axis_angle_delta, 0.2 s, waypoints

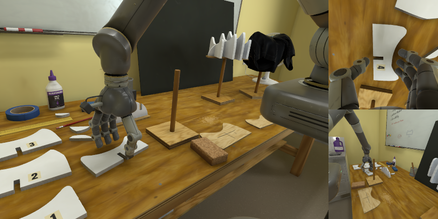R 408 432 45, 0 0 -100, 98 21 0, 74, tips 0 -50 176, 30 48 178, 0 48 178, -30 48 178. Camera -52 648 359, 71 -59 -37, -62 -78 6

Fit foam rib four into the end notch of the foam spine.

position: 0.1 -0.1 -1.7; rotation: -0.45 -0.42 0.79 0.4; gripper: 7.5; thumb: 0.0 0.0 0.0; index: 0.0 0.0 0.0; middle: 0.0 0.0 0.0; ring: 0.0 0.1 0.0
